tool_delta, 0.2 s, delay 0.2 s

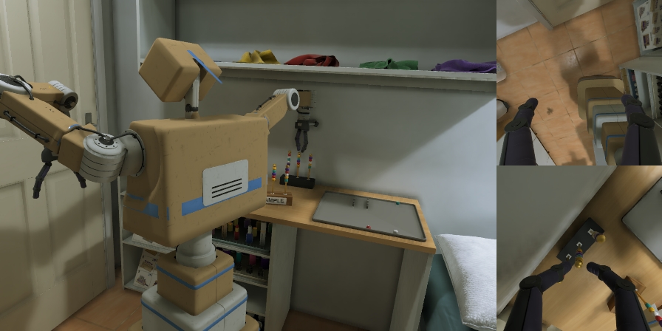R 281 330 1665, 0 100 0, 32 0 -95, 22, tips 0 -20 146, 0 19 146. L -592 385 1053, 0 100 0, 61 0 79, 126, tips 0 75 146, 0 -74 147. Base. Camera 521, 1 25 97, 100 -5 0

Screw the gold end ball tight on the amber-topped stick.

R500500502500500501500t500500500i500500500 L500500500 B500500500
